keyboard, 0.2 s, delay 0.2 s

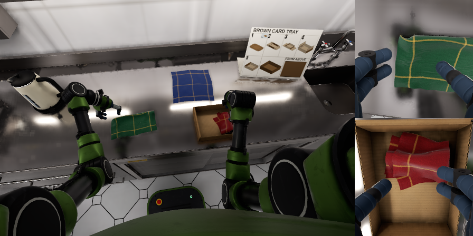R 275 723 433, 18 98 4, 21 0 -98, 57, tips 0 -38 145, 12 37 146, -12 36 147. L -358 755 438, -1 100 6, 97 0 24, 56, tips 0 37 145, 12 -35 146, -12 -36 147. Base. Camera 847, 0 88 48, 100 0 0

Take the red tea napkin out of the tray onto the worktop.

R> d5 f11 w1 e1 j2
